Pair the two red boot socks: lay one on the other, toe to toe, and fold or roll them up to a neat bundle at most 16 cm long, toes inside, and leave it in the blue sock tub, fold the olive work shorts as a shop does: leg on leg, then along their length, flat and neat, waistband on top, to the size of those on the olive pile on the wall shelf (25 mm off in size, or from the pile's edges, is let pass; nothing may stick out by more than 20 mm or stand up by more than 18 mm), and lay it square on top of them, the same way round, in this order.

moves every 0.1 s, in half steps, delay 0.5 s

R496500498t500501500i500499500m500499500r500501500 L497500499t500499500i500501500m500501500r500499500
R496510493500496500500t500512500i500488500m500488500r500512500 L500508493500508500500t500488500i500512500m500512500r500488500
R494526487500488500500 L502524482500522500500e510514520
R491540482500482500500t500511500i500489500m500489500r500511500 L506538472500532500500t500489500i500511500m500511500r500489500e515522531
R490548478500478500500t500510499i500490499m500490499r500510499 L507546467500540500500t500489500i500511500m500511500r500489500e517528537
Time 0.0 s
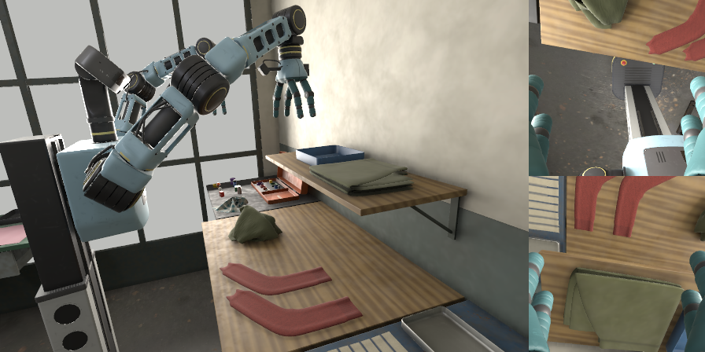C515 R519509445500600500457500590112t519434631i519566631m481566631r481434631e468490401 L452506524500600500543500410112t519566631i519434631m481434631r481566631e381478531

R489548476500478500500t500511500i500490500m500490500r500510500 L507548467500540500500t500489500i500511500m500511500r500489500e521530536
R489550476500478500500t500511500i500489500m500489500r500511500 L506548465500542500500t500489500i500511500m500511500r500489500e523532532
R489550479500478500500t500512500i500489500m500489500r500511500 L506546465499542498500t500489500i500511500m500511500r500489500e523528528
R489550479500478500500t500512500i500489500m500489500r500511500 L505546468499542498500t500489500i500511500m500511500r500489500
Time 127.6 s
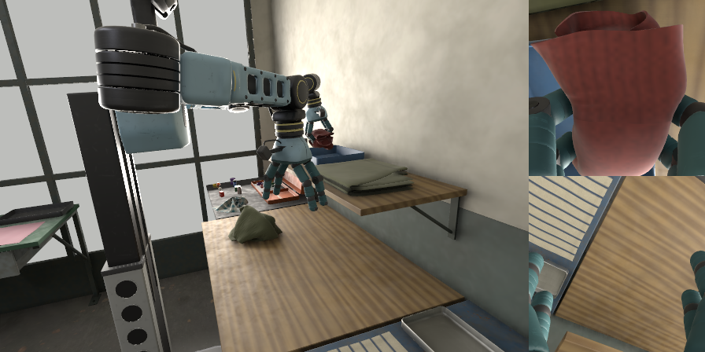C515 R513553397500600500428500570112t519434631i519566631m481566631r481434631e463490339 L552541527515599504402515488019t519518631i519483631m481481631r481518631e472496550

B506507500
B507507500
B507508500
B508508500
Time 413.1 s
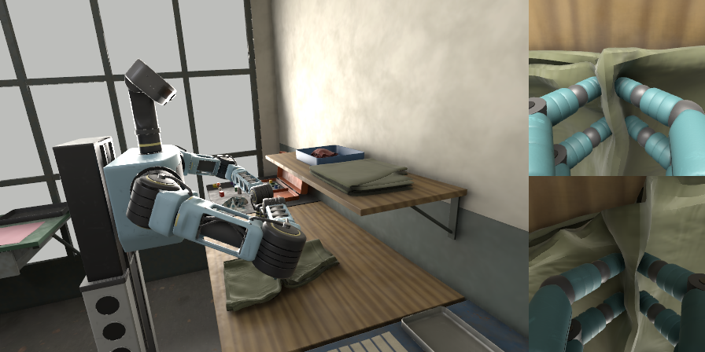C515 R503635453501600500403501474003t518500629i519519630m481522629r481503627e502572376 L492635490500600500596500526005t518504628i519483629m481492627r481513629e450567552

R499470498 L497470502
R499470498 L497470502
R498470497 L498470501
R498470497 L499470503
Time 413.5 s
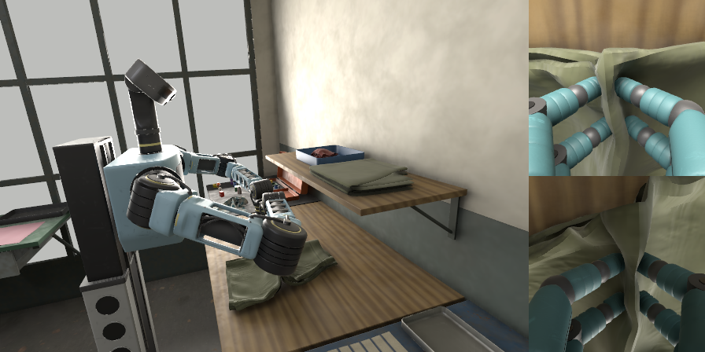C515 R503631453501600500403501474003t518500629i519519630m481522629r481503627e502570376 L492631490500600500596500526005t518504628i519483629m481492627r481513629e450565553

R498472497 L499472503501498502500
R499480498 L499480503
L498488501
hold
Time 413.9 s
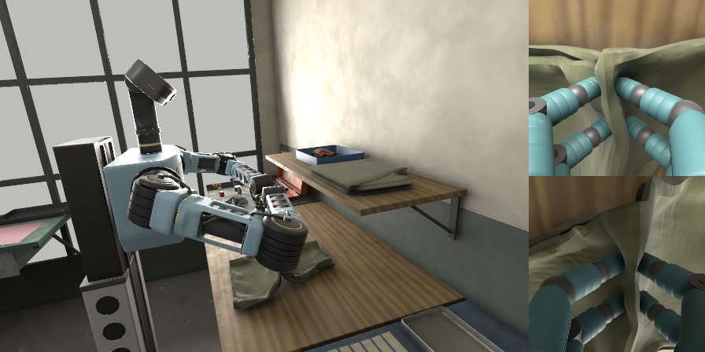C515 R503626453500600500404500473003t518500629i519519630m481522629r481503627e503568376 L492626490500600500596500526005t518504628i519483629m481492627r481513629e450563553

hold
hold
hold
R498496497 L497496502
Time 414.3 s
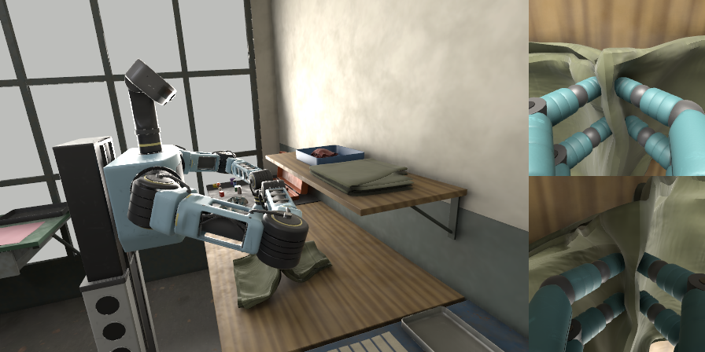C515 R503622453500600500404500473003t518500629i519519630m481522629r481503627e503566376 L492622490500600500596500527005t518504628i519483629m481492627r481513629e451562553

R498490497e502490499 L498490504e499488503
R499480498e502480499 L499480503e499478503
R499470498e500468500 L499470503e500468500
R498460497e500460500 L498460501e500460500
R498450497e499452498 L498450501e500452500
R498440497e502446499 L497440502e500446500
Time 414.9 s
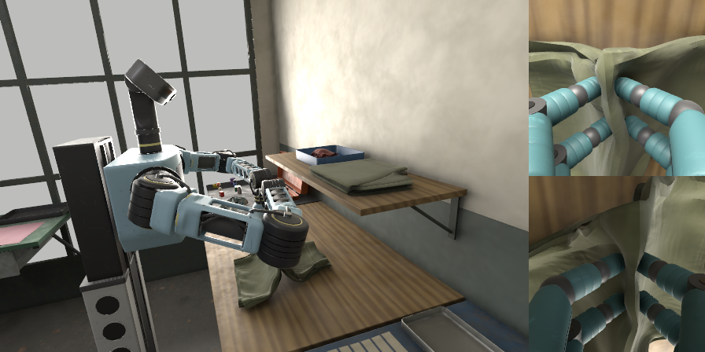C515 R503621453500600500404500473003t518500629i519519630m481522629r481503627e504566376 L492621490500600500596500527005t518504628i519483629m481492627r481513629e451561553

R498436497e502444499 L498434501e498444501
R498438497e502444499 L497436502e498444501
R498442497e500446500 L498440501e500444500
R499444498e500444500 L497444502e500444500
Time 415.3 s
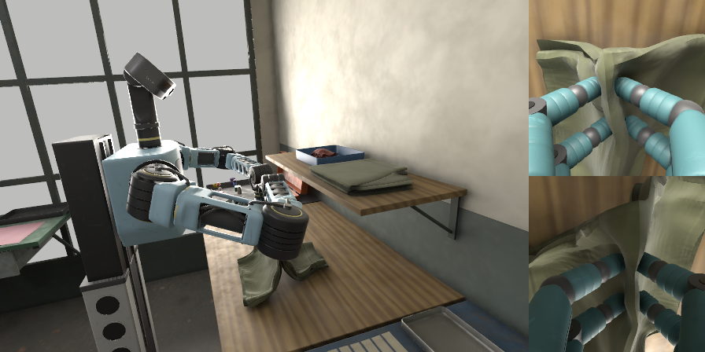C515 R503616453500600500404500473003t518500629i519519630m481522629r481503627e504562376 L492616490500600500596500527005t518504628i519483629m481492627r481513629e451557553

R499444498e500444500 L498444501e500444500
R499444498e500444500 L497444502e498444501
R498442497e500444500 L498442501e500442500
R498440497e500442500 L497440502e498442501
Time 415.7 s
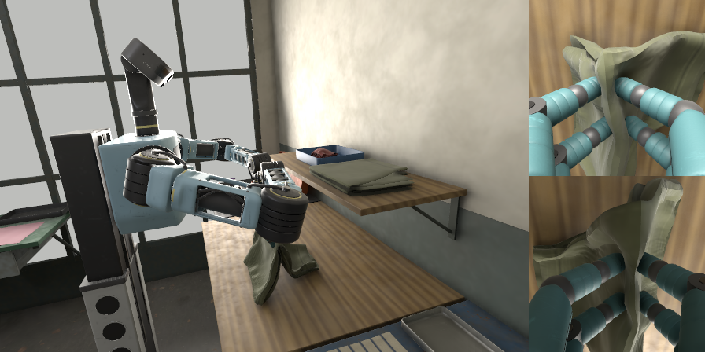C515 R503606453500600500404500473003t518500629i519519630m481522629r481503627e504553376 L492606490500600500596500527005t518504628i519483629m481492627r481513629e451548554

R498438497e500440500 L498438501e500442500
R498438497e500440500 L497438502e498440501
R498438497e500440500 L498438501e500440500
R498442497e500442500 L497442502t500483491e500440500
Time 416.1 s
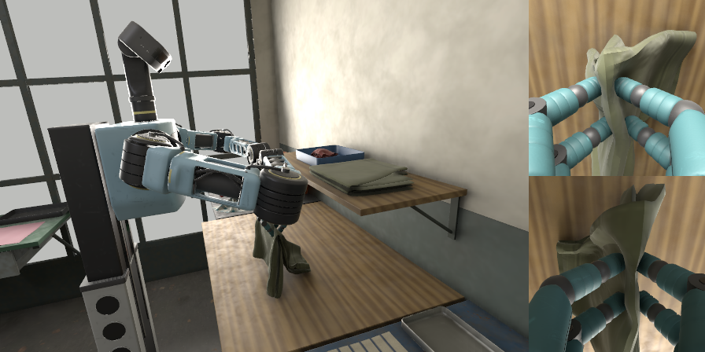C515 R503597453500600500404500473003t518500629i519519630m481522629r481503627e504544376 L492597490500600500596500527005t518504628i519483629m481492627r481513629e451539554

R499442498e500442500 L498442501e500442500
R499442498e500442500 L497442502i500525488e498442501
R499440498e500440500 L498440501m500523487e498440501
R498440497e500440500 L497440502m500523487r500475486e498440501
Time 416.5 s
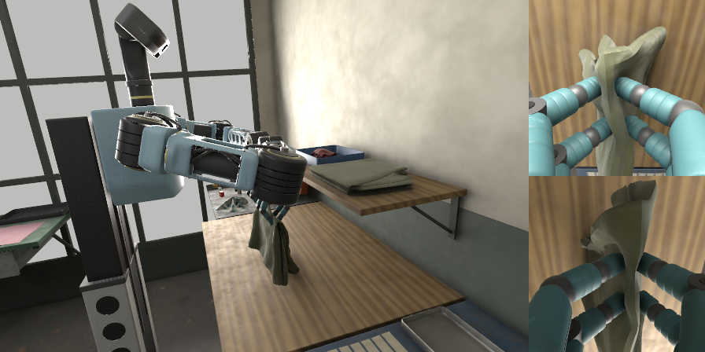C515 R503587453500600500404500473003t518500629i519519630m481522629r481503627e504534376 L492587490500600500596500527005t518504628i519483629m481492627r481513629e451529554

R498438497e500440500 L498438501t500483490e500440500
R498438497e500440500 L498438501e500440500
R498438497e500440500 L498438501e500440500
R498438497e500440500 L497438502e500440500
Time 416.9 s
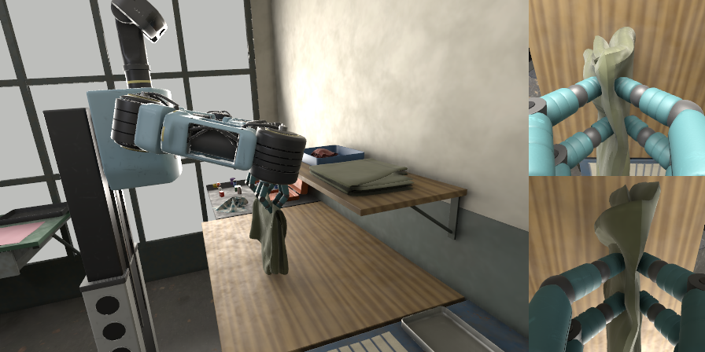C515 R503577453500600500404500473003t518500629i519519630m481522629r481503627e504525376 L492577490500600500596500527005t518504629i519483629m481493627r481513629e451520554

R498440497e500440500 L497438502e498440501
R498440497e500440500 L497440502e498440501
R498442497e500442500 L497442502e500440500
R498446497e500444500 L497446502e500444500
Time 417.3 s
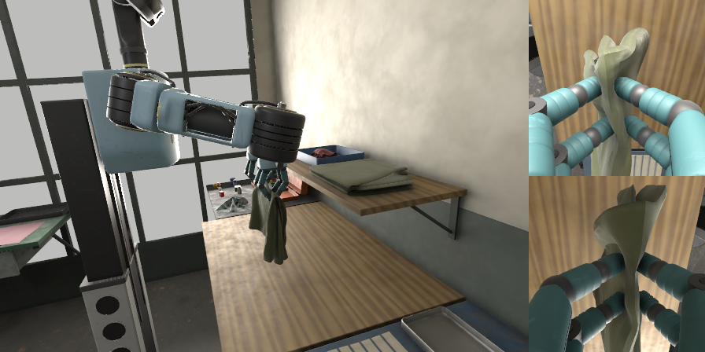C515 R503568453500600500404500473003t518500629i519519630m481522629r481503627e504515376 L493568490500600500596500527005t518504629i519483629m481493627r481513629e451510554

R498456497e500450500 L498454501e500448500
R498466497e500460500 L498464501e500460500
R498476497e500474500 L498476501e500474500
Re500486500 Le498486501
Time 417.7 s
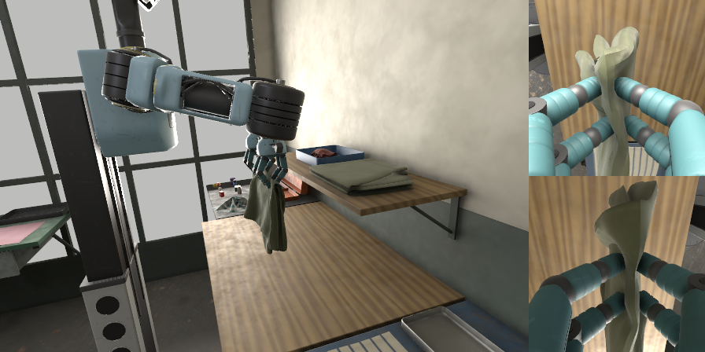C515 R503558453500600500404500473003t518500629i519519630m481522629r481503627e504505376 L493558490500600500596500527005t518504629i519483629m481493627r481513629e451500554

hold
hold
hold
hold
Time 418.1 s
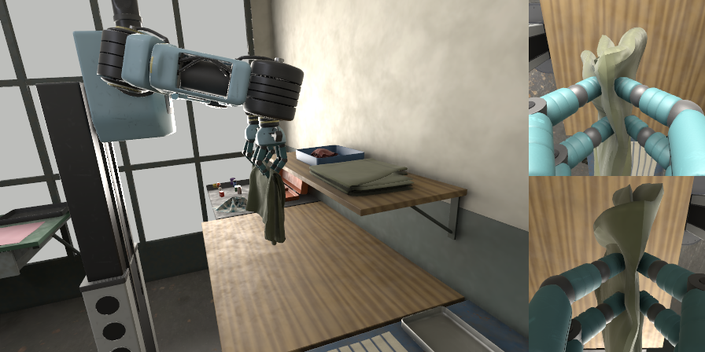C515 R503551453500600500404500473003t518500629i519519630m481522629r481503627e504496376 L493551490500600500596500527005t518504629i519483629m481493627r481513629e451491554

hold
hold
hold
hold
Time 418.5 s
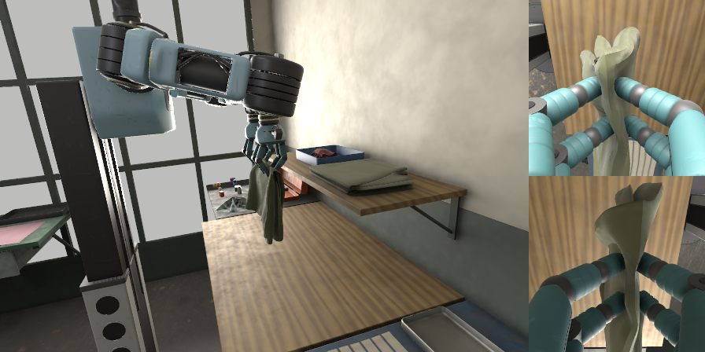C515 R503550453500600500404500473003t518500629i519519630m481522629r481503627e504495376 L493550490500600500596500527005t518504629i519483629m481493627r481513629e451490553

hold
hold
L497498502
hold
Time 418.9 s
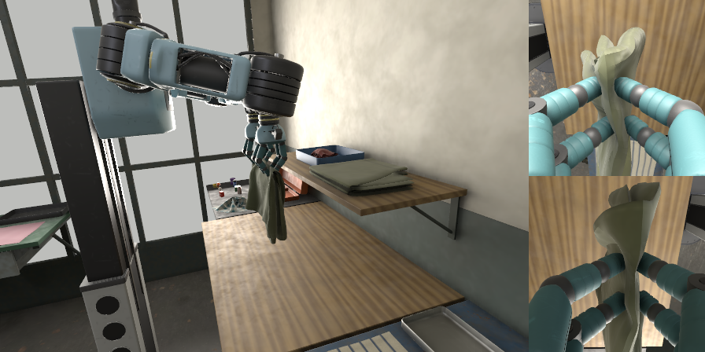C515 R503550453500600500404500473003t518500629i519519630m481522629r481503627e504495376 L493550490500600500596500527005t518504629i519483629m481493627r481513629e451490553

hold
hold
hold
hold
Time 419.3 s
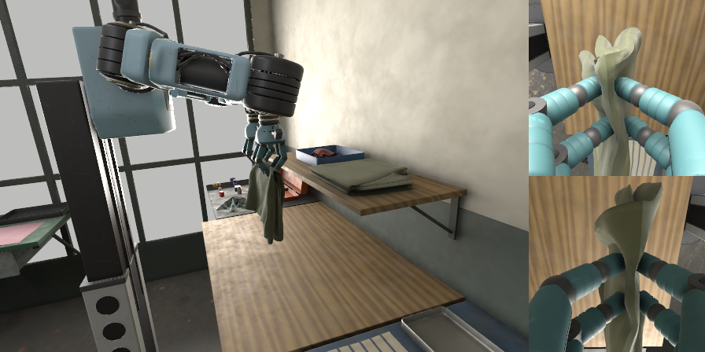C515 R503550453500600500404500473003t518500629i519519630m481522629r481503627e504495376 L493550490500600500596500527005t518504629i519483629m481493627r481513629e451490553

hold
R501478497501500494500 L501478502501500494500
R505458497502500492500 L506458501503500491500
R508442497502500489500 L510440501504500488500
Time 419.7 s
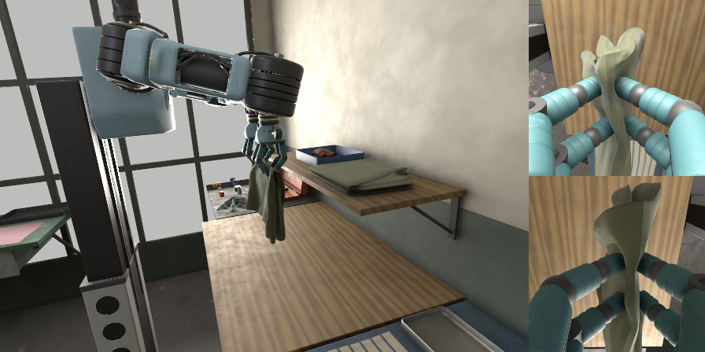C515 R503550453500600500404500473003t518500629i519519630m481522629r481503627e504495376 L492550490500600500596500527005t518504629i519483629m481493627r481513629e451490554

R509436496504500488500 L510434501504500488500
R511434498504500488500 L510434501504500488500
R511434498504498488500 L510434501504500488500
R511434498501498487500 L510434501504498488500t500482490
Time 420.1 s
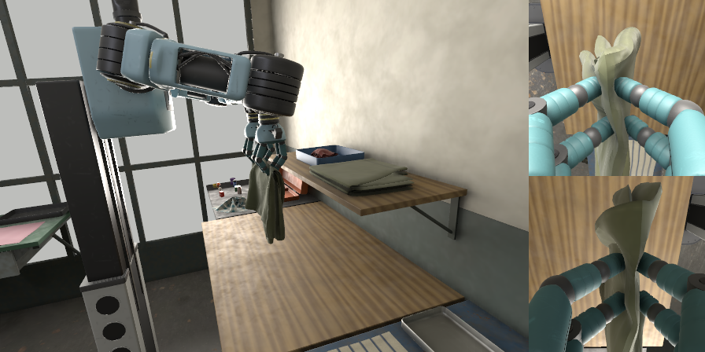C515 R503549453501600500404501474003t518500629i519519630m481522629r481503627e504495376 L493549490501600500596499527005t518504629i519483629m481493627r481513629e451489554

R511434498501498487500 L510434501504500488500
R511434498503500486500 L510434501504500488500
R511434498504500488500 L510434501506500487500i500526487r500474485
R509434496504500488500 L510434501506500487500
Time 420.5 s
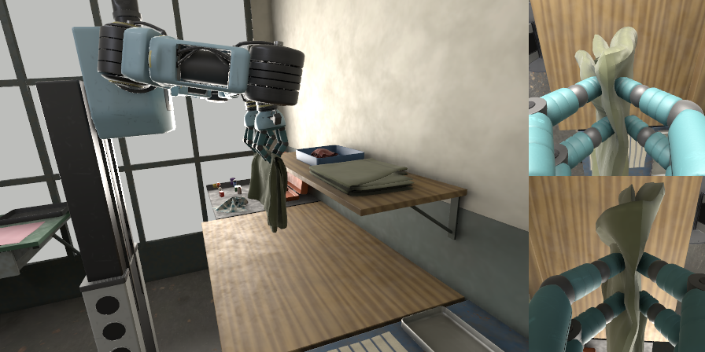C515 R505539453508600502404508474003t518500629i519519630m481522629r481503627e505490375 L495539490508600502596492527005t518504629i519483629m481493627r481513629e451486554

R511434498503500486500 L512434500505500485500
R512436497503500486500 L513434501503500486500
R516436499503500486500e503454498 L516436502503498486500
R519438500505500485500e500446496 L521436503505498485500
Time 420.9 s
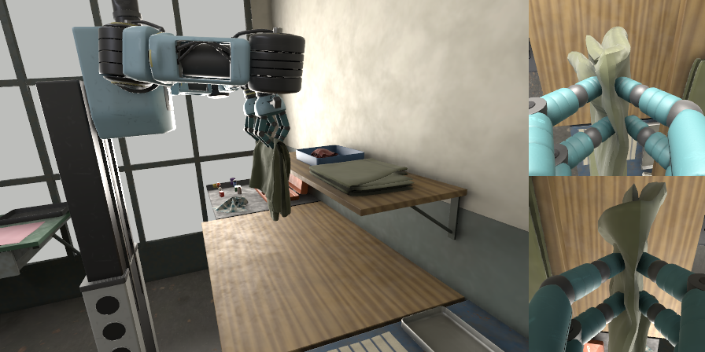C515 R508528453515599504405515474003t518500629i519519630m481522629r481503627e505486375 L497528490514599504595485526005t518504629i519483629m481493627r481513629e452481554

R524440501504500483500e500450496 L525440503506498484500
R528442499504498483500e498460497 L528440503505500482500
R531442499505498482500 L530442502505500482500
R531442499505500482500 L531442504505500482500
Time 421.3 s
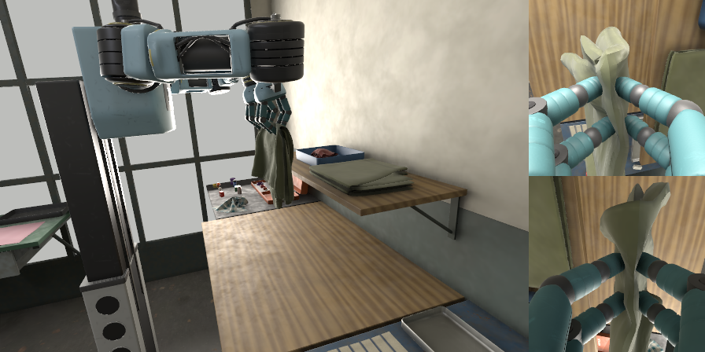C515 R510518453522597506406523474003t518500629i519519630m481522629r481503627e506481375 L500518490522597506594477526005t518504629i519484629m481493627r481513629e453477554

R530442502505500482500 L531442504505500482500
R530442502504500481500 L531442504505500482500
R530442502504500481500 L528442503504500481500m500523487
R530442502504500481500 L529442505504500481500
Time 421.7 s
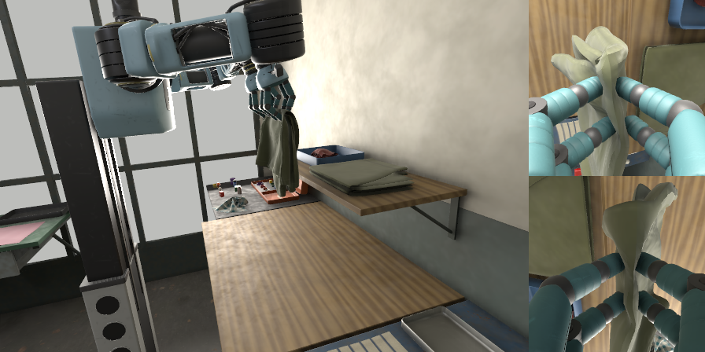C515 R514509453530595508408531475003t518500630i519519630m481521629r481503628e506473375 L504509490530595508592469525005t518505629i519484629m481494627r481513629e454472552

R529442500505500482500 L529440505504498481500t500481489
R529442500504500483500 L531440504505498482500
R529446500504500483500 L528444503505498482500
R521460499503500486500 L520460501
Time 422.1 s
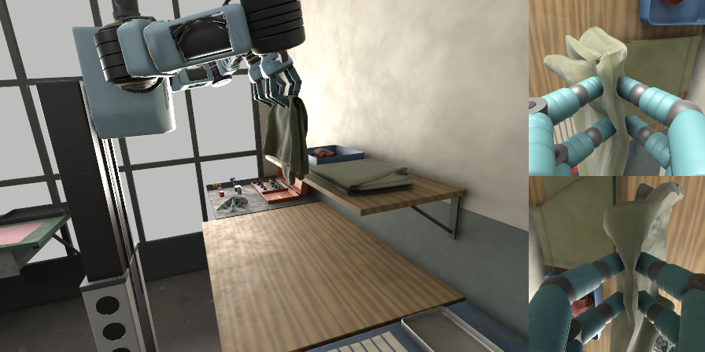C515 R520500454539592511412540476003t518500630i519519630m481521629r481503628e506469374 L510500491539592511588460524005t518505629i519484629m481494627r481513629e455468551

hold
R502490499 L501490502
L498494501501500497500
hold
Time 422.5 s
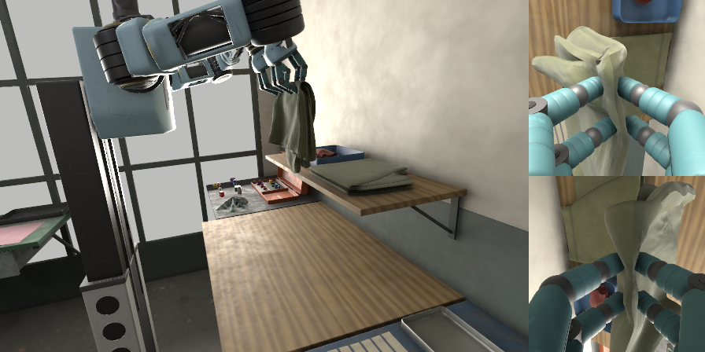C515 R525490454547587513416549477003t518500630i519519630m481521629r481502628e505465374 L515490491547587513584451524005t518505629i519484629m481494627r481513630e456465549

hold
B501500500
B507498500
B517495500
